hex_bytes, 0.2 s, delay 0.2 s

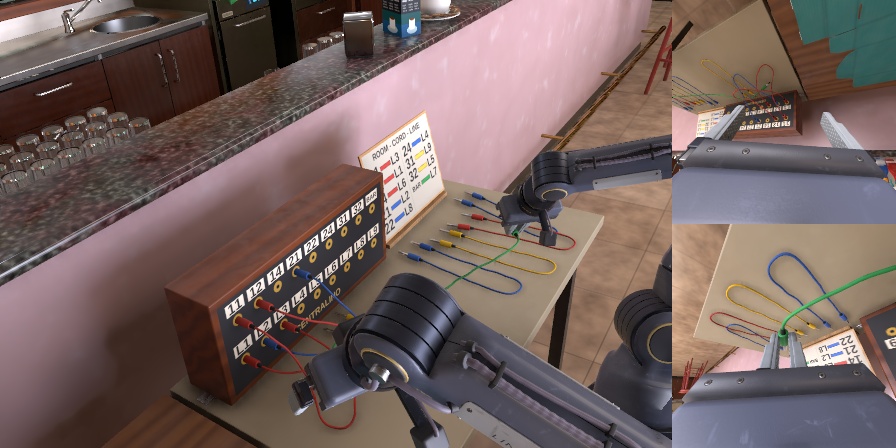R 319 690 1085, -10 82 57, -99 0 -17, 13. L -28 506 495, -27 80 54, -89 0 -45, 110. Base. Camera 832, -4 51 86, 100 8 0

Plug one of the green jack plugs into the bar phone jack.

7EC7C9818800800800FEE800800800800800800000800800800
